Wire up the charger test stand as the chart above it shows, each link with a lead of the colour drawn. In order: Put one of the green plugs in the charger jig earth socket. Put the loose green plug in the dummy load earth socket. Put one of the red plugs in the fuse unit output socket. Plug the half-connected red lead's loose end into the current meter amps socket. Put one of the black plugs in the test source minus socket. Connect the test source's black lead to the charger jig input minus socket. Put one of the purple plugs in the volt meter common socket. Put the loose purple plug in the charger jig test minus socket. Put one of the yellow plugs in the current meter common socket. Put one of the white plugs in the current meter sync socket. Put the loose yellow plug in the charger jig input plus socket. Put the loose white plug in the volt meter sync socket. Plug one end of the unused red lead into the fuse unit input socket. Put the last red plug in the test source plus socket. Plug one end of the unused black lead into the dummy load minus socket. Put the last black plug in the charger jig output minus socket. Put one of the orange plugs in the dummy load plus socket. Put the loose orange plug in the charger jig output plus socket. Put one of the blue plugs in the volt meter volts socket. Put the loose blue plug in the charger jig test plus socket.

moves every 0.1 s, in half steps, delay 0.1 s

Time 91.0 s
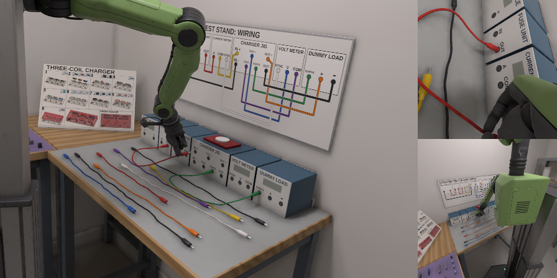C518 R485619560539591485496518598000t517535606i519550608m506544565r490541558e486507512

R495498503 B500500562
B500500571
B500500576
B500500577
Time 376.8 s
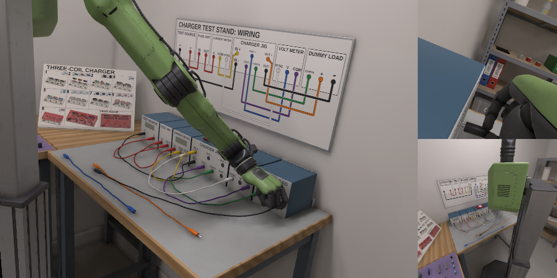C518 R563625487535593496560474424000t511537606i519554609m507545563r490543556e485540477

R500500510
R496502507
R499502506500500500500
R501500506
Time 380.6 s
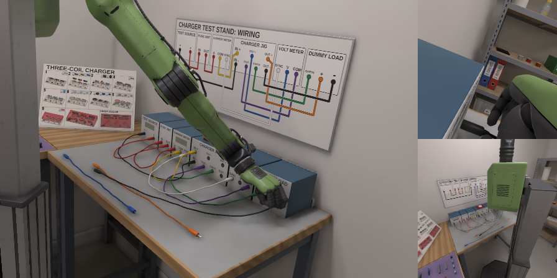C518 R562622487538592495560471425006t518532606i518563608m506543574r490540566e486537470

R453458509495486495500
R430478530494476507500
R415500556494466519500
R407514573494460527500
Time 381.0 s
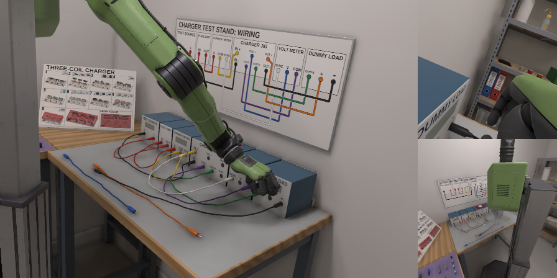C518 R551616491538592496569469435006t518532606i518563608m506543574r490540566e487531461

R408518577496456530500
R412516572496452530500
R415512566496450528500
R418508559495450523500
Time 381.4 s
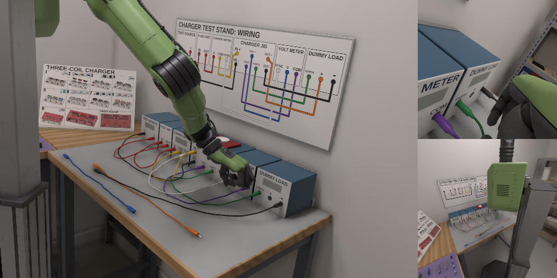C518 R532619506520598502591483462006t518532606i518563608m506543574r490540566e485531457

R422504551496450522500
R424502543494448519500
R425502536494446517500
R428502530495448515500
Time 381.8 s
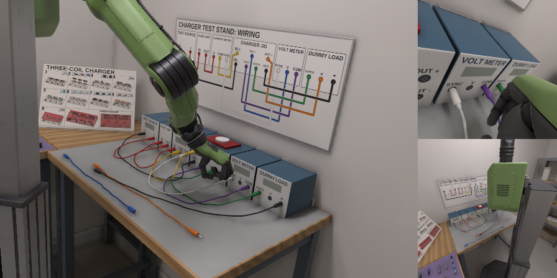C518 R515619516504600502600496497006t518532606i518563608m506543574r490540566e484530454

R432502525495450513500
R441502520496456511500
R450500514496464507500
R470500506499478504500
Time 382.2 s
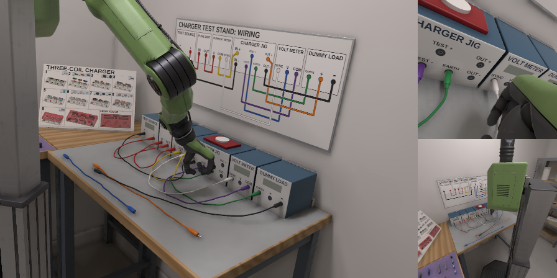C518 R502619521496600498595505530006t518532606i518563608m506543574r490540566e483530451

hold
R498502500
hold
hold
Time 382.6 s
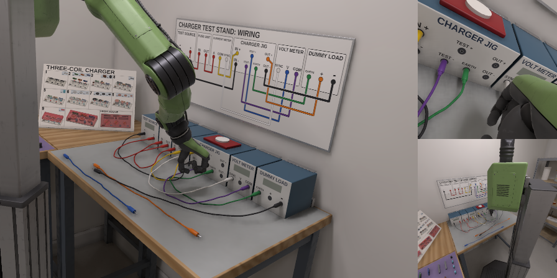C518 R500619522494600497593506537006t518532606i518563608m506543574r490540566e482530451

R500500500500500500500 B500500494
B500500483
B500500469
R501500496 B500500457
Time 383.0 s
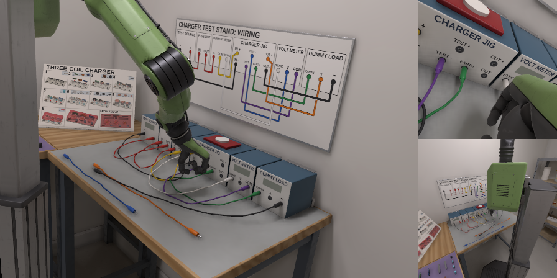C518 R501620518494600498594506534006t518532606i518563608m506543574r490540566e481530446

B500500446
B500500436
R500498498 B500500429
B500500423
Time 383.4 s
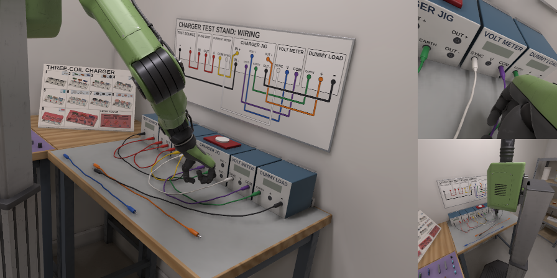C518 R506620498494600499598506518006t518532606i518563608m506543574r490540566e475529429

B500500420
R500500500500502500500 B500500418
B500500418
B500500421
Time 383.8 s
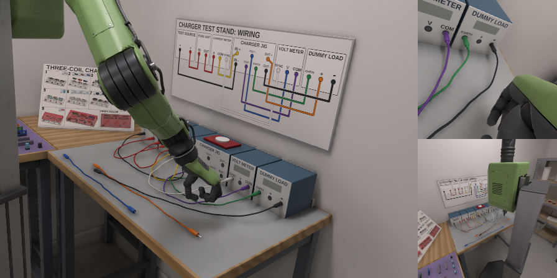C518 R508620469494600500600506495006t518532606i518563608m506543574r490540566e461529409

B500500425
B500500433
B500500441
R500500502 B500500451
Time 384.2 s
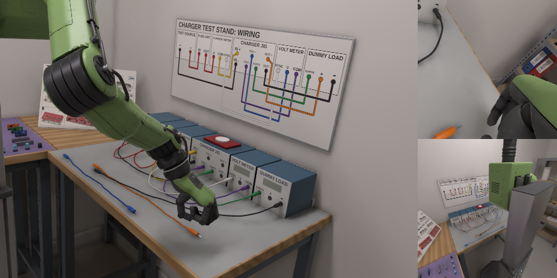C518 R503620443494600501597506475006t518532606i518563608m506543574r490540566e447529395

B500500463
B500500476
R501498504 B500500489
R501498504500498500500 B493500497
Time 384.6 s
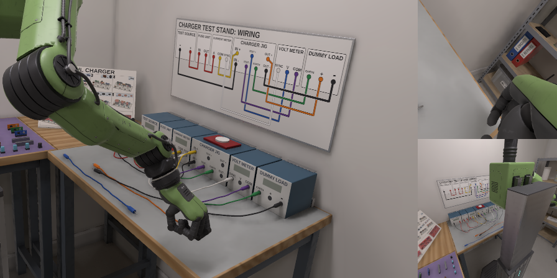C518 R499620431494600502594506465006t518532606i518563608m506543574r490540566e440530390

B479500501
B464500501
B459500500
B466500500
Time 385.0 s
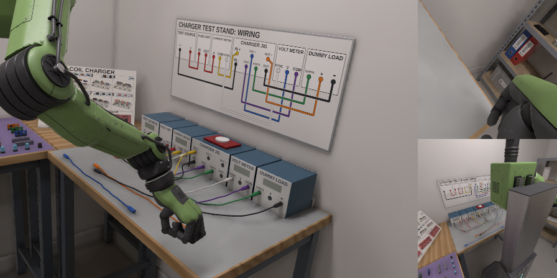C518 R493620426494600502594507466006t518532606i518563608m506543574r490540566e431530382

B482500500
B495500506
B502500517
B502500531
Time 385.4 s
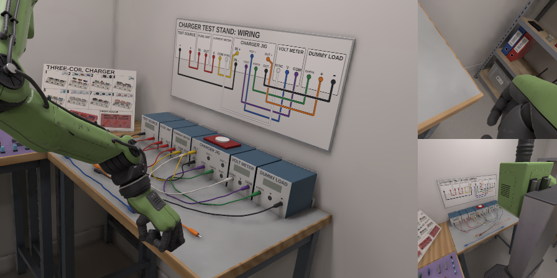C518 R487619421494600502594506467006t518532606i518563608m506543574r490540566e429529380

R498500502 B501500543
B499500554
B499500564
R503500505 B500500572
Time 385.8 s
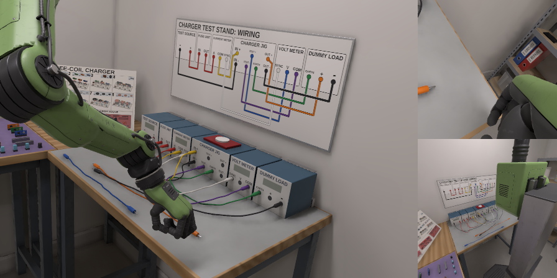C518 R492619437494600501598506479006t518532606i518563608m506543574r490540566e441530390

B500500578
B500500581
B500500582
B500500580
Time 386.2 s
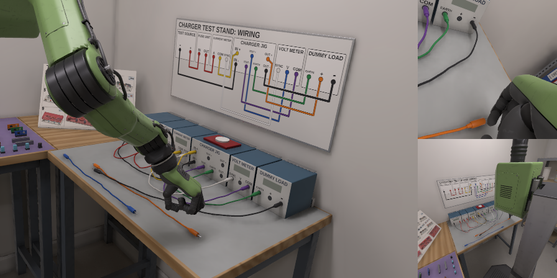C518 R496620466494600500600506501006t518532606i518563608m506543574r490540566e456530408

B500500576
B500500569
B500500561
B500500551
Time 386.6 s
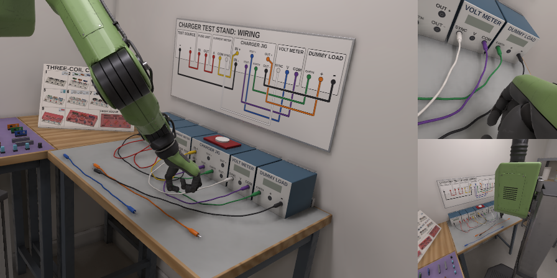C518 R493620493494600498597506522006t518532606i518563608m506543574r490540566e466530427

R498498498 B500500540
B500500527
R501500496 B500500514
hold
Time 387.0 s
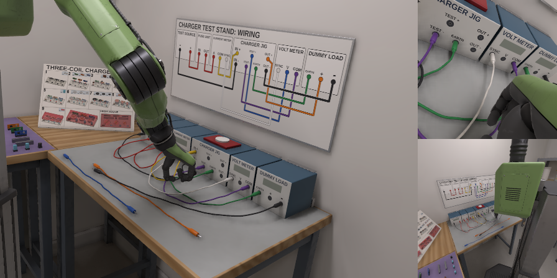C518 R489619505494600498594506532006t518532606i518563608m506543574r490540566e469530435

hold
hold
hold
hold
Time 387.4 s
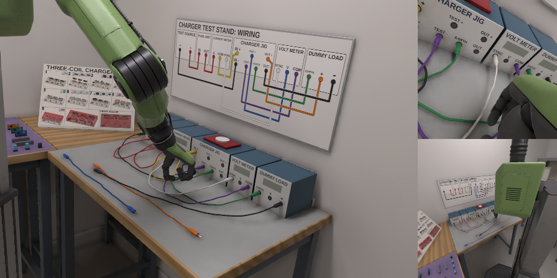C518 R490620505494600498594506532006t518532606i518563608m506543574r490540566e469530435

R475506513503490505500
R446512525506480509500
R419516538509472514500
R405518546511468515500
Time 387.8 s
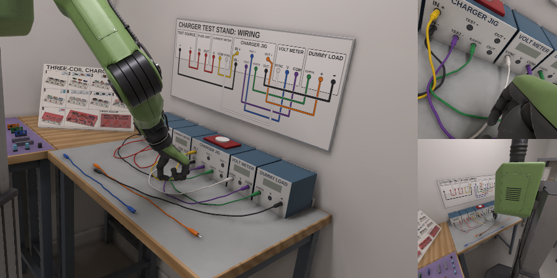C518 R480622510488599500589510544006t518532606i518563608m506543574r490540566e464534434

R398518548514466513500
R396516548516466511500
R394514547518468510500
R392514547519470508500
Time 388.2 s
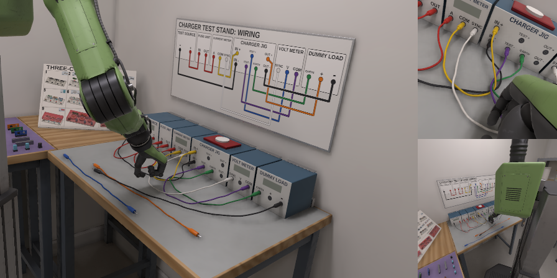C518 R459625520480598507576511564006t518532606i518563608m506543574r490540566e449544433

R392510547522472504500
R395508544520474502500
R404504539518478500500
R417502534516482499500
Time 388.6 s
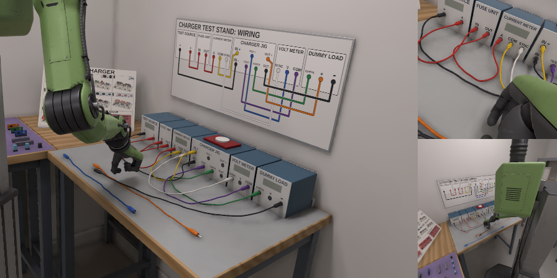C518 R438627530476596516562503578006t518532606i518563608m506543574r490540566e431552434

R431500527515486499500
R447500520511490498500
R469498512
hold
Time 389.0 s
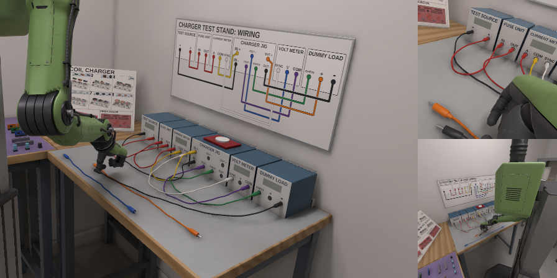C518 R428627535475595521556496583006t518532606i518563608m506543574r490540566e420555436

R496500499
hold
hold
hold
hold
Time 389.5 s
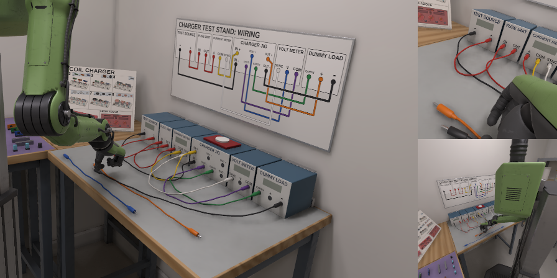C518 R427627535475594521556496583006t518532606i518563608m506543574r490540566e420555436

R498500500500500500500
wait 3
R508514493
R515528489
R515534489498502500500
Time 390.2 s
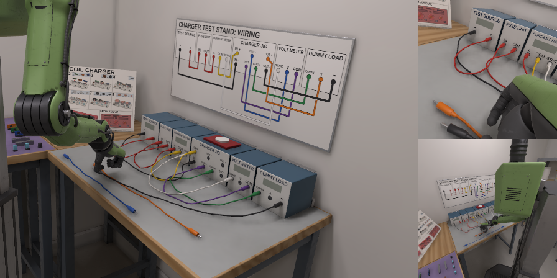C518 R428629533475595521556496583006t518532606i518563608m506543574r490540566e421555436

R511532494
R507526497
R500520498
R488512508
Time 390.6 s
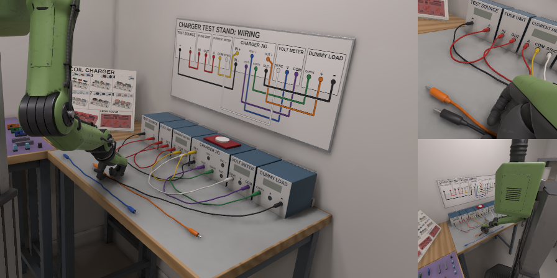C518 R430635532475595521557497582006t518532606i518563608m506543574r490540566e421556437

R476504516502500502500
R471504523
R471502523502500502500
R480504516t500499502
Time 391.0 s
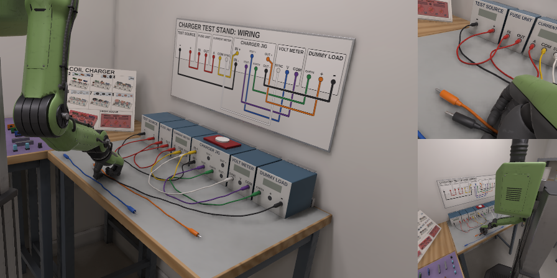C518 R425635536474594522556497582005t517532605i518563608m506543574r490540566e416558440

hold
R498504500
Rt500498502
hold
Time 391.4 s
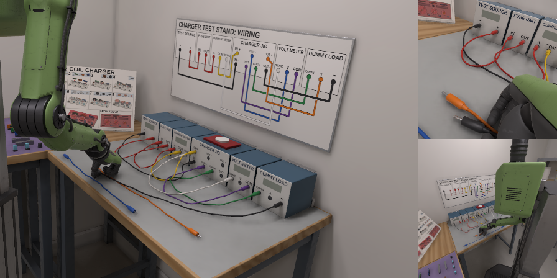C518 R424635537474594522556497583005t517533605i518563608m506543574r490540566e416558441

R500506500500500500500t500497503
hold
R500506500
Rt500502502i500496500
Rt500503501i501495500
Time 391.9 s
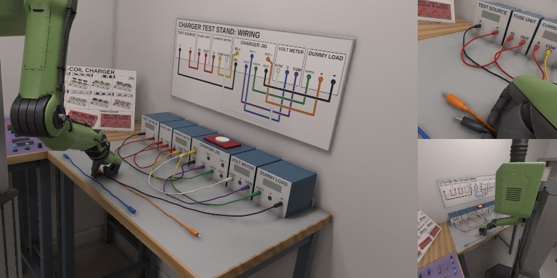C518 R424635537474594522556496583005t517533606i518562608m506543574r490540566e416558441

Ri501495500
Rt500502501i501495500
Rt500502501i501495500
Rt500497501i501495500
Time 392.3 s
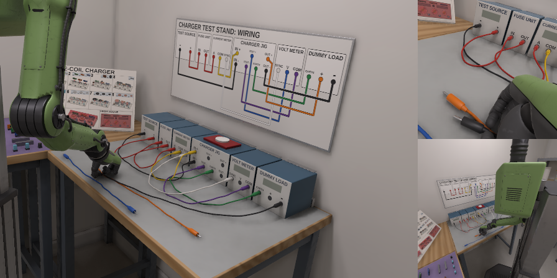C518 R424635537474594522556496582000t518536606i519557608m506543574r490540566e416558441

Ri500494499
Ri500494499
Ri500494499
Ri501495498
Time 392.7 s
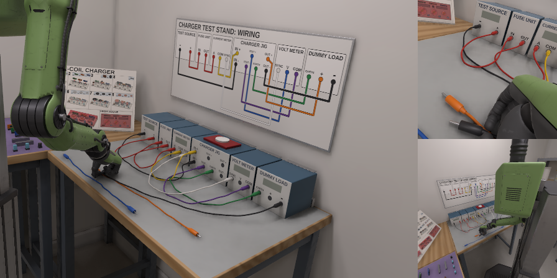C518 R424635537474594522556496583000t518533606i519553609m506543574r490540566e416558441

Ri501494498
Rt500503499i501496497
Rt500506498i501494496m500500498r500500497
Rt500509496i502492494m500500497
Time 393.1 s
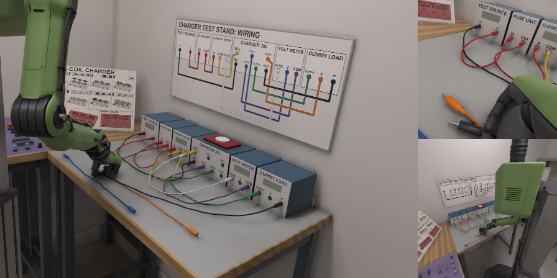C518 R424635537474594522556496583000t518534606i519552609m506543573r490540566e416558441

R500502498r500500497
R507488497498500500500t500507498m500500497r500500497
R518474500499498496500i502492495m500500497r500500497
R543466511498496491500t500504499i501494497m500500497r500500497
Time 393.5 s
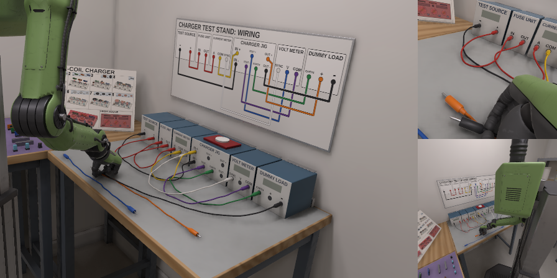C518 R425634537474594522556497583000t518536605i519552608m506543570r490540561e417557440

R558468518495494487500t500502500i501495498m500500497r500500497
R528470514499498494500m500500497r500501498
R484470501504502503500i501495497m500501498
R454474484504504509500r500502499
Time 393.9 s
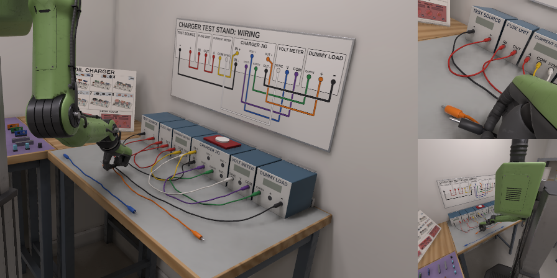C518 R432627539478596520554495584000t518536606i519552609m506543566r490541558e422557439

R449480481504504509500
R466490487503504507500
R487496495
hold
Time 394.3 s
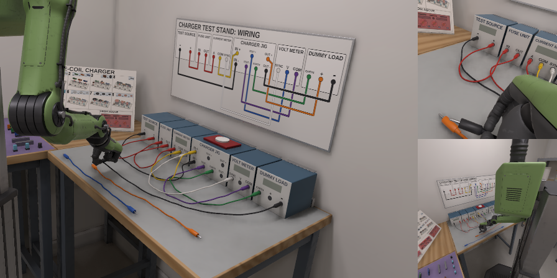C518 R424624537474594523556496582000t518535606i519551609m506544565r490542557e417555436

hold
hold
R498500500500500500500
hold
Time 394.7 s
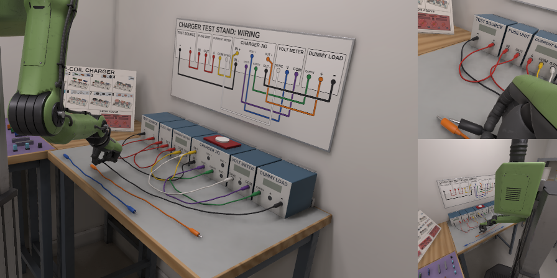C518 R424624537473594523556496582000t518535606i519551608m506544565r490542557e417555436

hold
R508502500497506505500
R520504500494516511500
R538506504490528516500
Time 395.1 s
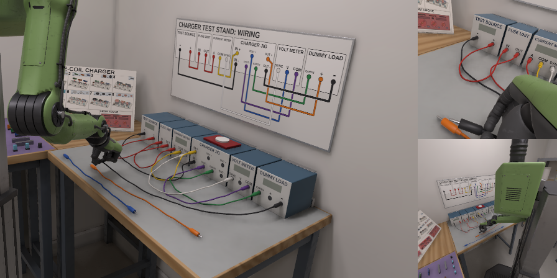C518 R425624536472593522559498581000t518535606i519551608m506544565r490542557e418556437

R553508509486536520500
R569504512483544521500
R577498514482550519500
R583492513483552513500
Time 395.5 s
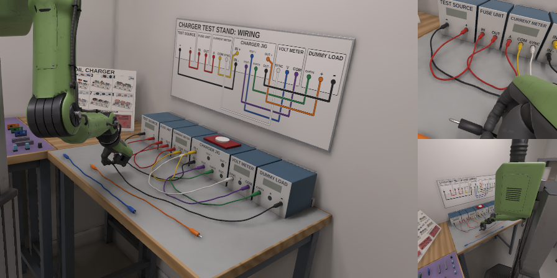C518 R436625538465591522577515562000t518535606i519551608m506544565r490542557e429557442

R587488514484554509500
R591482513485554505500
R592478509485556501500t500504498i501495496
R593478505486556499500t500505498i501494496m500501499
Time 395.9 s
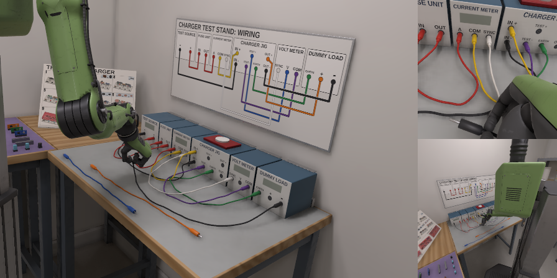C518 R453622541468592525593525527000t518535606i519551608m506544565r490542557e440557450

R594478501487556495500t500506497i501493496m500501498r499501499
R593482495489554494500t500507497
R592486490491556492500t500506497
R592492482492556490500t500504498i501495497m500500499r500500499
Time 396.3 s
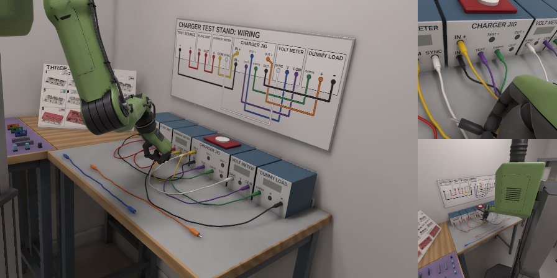C518 R472619541481594527596523486000t518535606i519551608m506545564r489543557e450556459

R592498478492556488500m501500500r500499500
R594506470492554488500m500500501
R593512466495554487500r500500501
R594518462495554487500
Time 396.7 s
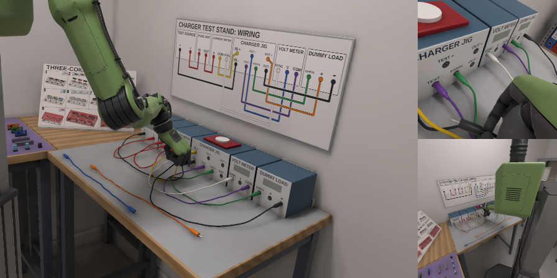C518 R492619536499597526585515449000t518535606i519551608m507545564r489542556e456553466

R592526460495550487500t500505498
R580530470496540491500t500506497i501494496
R561532484499528496500t500507497i501493496m500500499r500500499
R543524501500516498500i502492495
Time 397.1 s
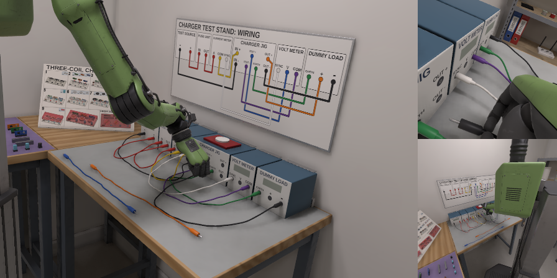C518 R509625529513597521565508424000t518535606i519551608m506545564r489543557e460552475

R529516508t501508496
R516508510500502500500
R505502503500500500500t500506497i501494496
Rt500504498i501496497
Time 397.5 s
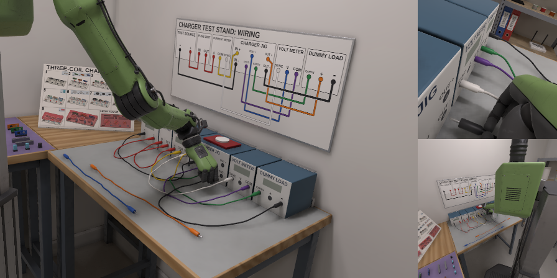C518 R515629531514597521561508421000t518535606i519551608m506545563r489543556e460552480

Rm500500501r500500501
hold
R500500500i501495497m500500502
hold
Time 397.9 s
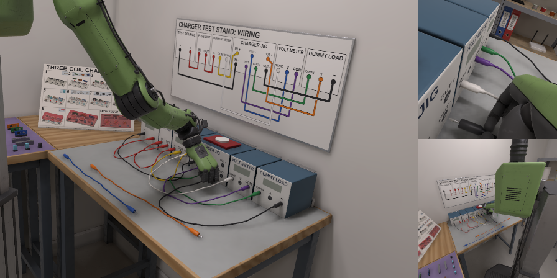C518 R515629530514597521561508421000t518535606i519551608m506545564r489543557e460552480

R502498500498502502500
R504496503495502503500
R507498506
R507500506
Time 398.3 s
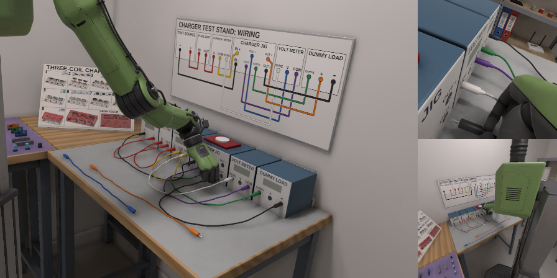C518 R516628531513597519560507421000t518535606i519551608m506545565r489543557e460551482

R505500505
R505498503
hold
hold
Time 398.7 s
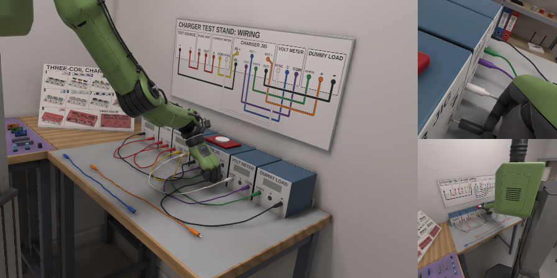C518 R517628531513597519560507421000t518535606i519551608m506545565r489543557e461551484

hold
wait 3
R502498502
hold
hold
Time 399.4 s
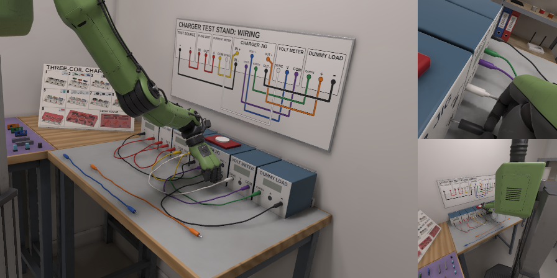C518 R517628532513597519560507421000t518535606i519551608m506545565r489543557e461551484

R500500500
hold
R505500505
R512500511
R515498515502500500500r500499501
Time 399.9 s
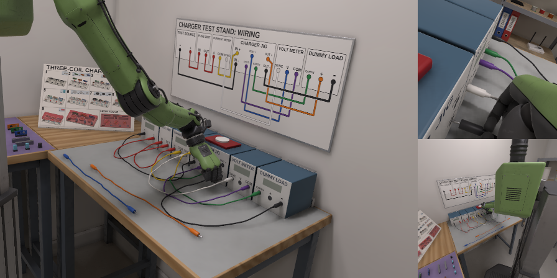C518 R517628532513597519560507420000t517535606i519551608m506545565r489543557e461551485

R517498518t501506497i501494496m500500499r501500500
R517498518i502493496r500500499
R518496520502500500500t502507497i502492495m500500498
R519494524t502508497
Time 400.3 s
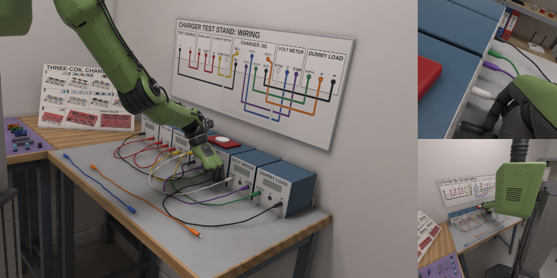C518 R519629532512598518560508420000t517535606i522551608m506545564r490543556e461550487

R522490531t502509496i499492495
hold
hold
R511496515r500501499
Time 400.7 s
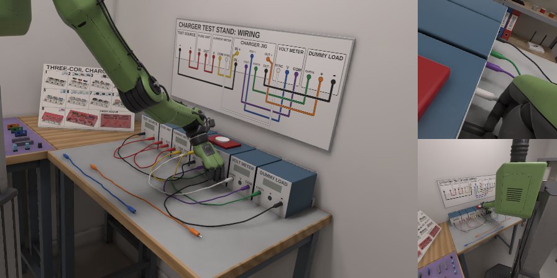C518 R519628534512597519560508420000t515536606i519551608m506545563r489543556e462550489

R504498509
R501500506
R501500504500500500500
hold
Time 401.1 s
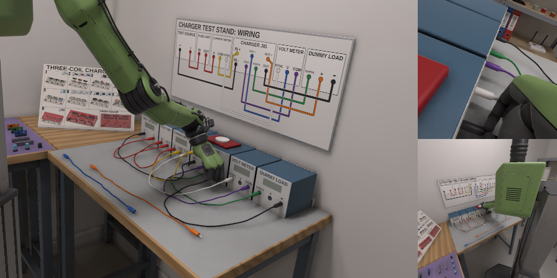C518 R519628534513597520560508420000t516536606i519551608m506545563r489544555e461550487

hold
R500500500
hold
hold
